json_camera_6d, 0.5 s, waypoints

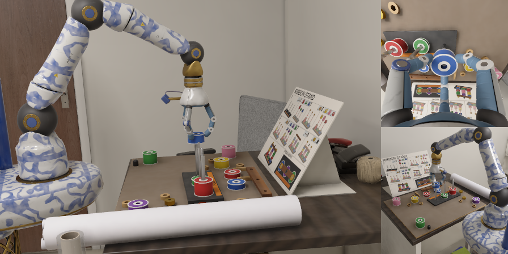R 17 20 1344, 5 98 19, 44 -19 88, 49, tips 0 -33 146, 28 16 146, -28 16 146. Base. Camera 449, -5 -98 -20
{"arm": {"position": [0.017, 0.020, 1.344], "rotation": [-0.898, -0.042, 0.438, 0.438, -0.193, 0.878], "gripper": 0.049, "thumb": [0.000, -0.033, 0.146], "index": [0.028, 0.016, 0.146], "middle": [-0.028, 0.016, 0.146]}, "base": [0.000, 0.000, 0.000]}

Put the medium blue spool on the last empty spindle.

{"arm": {"position": [0.018, 0.049, 1.351], "rotation": [-0.898, -0.041, 0.438, 0.437, -0.193, 0.878], "gripper": 0.034, "thumb": [0.000, -0.023, 0.143], "index": [0.014, 0.009, 0.141], "middle": [-0.015, 0.009, 0.141]}, "base": [0.000, 0.000, 0.000]}
